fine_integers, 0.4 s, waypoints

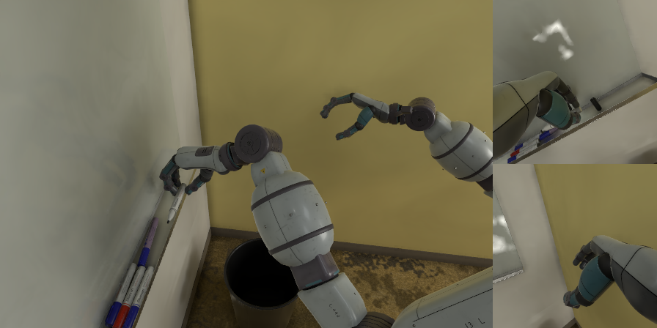R 790 24 781, 37 72 -58, 91 -16 38, 71, tips 22 12 153, 30 103 155, 6 104 154. L 804 550 793, 24 25 -94, -66 -66 -35, 12, tips 22 -49 153, 30 -80 155, 5 -81 154. Camera 180 822 1427, 61 -46 -64, -60 -80 0
79013,2359,78146,-18040,-18347,-12613,7097,2155,1200,15337,2972,10309,15479,589,10366,15448,80370,55017,79254,-25954,10702,-1845,1160,2155,-4853,15265,3007,-8004,15492,532,-8102,15431

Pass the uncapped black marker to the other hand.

79168,6083,81054,-16871,-20126,-10344,4804,2155,2416,15335,2969,9132,15482,591,9175,15452,78225,48913,81784,-23791,10599,-2161,2,2242,-5717,14988,2987,-7282,15307,548,-7742,15303
